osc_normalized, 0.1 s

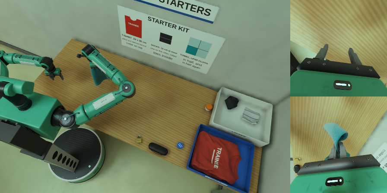R 540 -210 1164, 15 -1 -99, 92 38 13, 8. L 437 142 991, 0 -1 -100, 34 -94 1, 69. Base. Camera -204 -788 2303, 47 12 -88, 29 -96 3

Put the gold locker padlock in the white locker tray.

[-0.001, 0.003, 0.001, 0.000, 0.000, 0.000, 0.92, -0.001, 0.002, 0.000, 0.000, 0.000, 0.000, -0.26, -0.053, -0.176, -0.008]
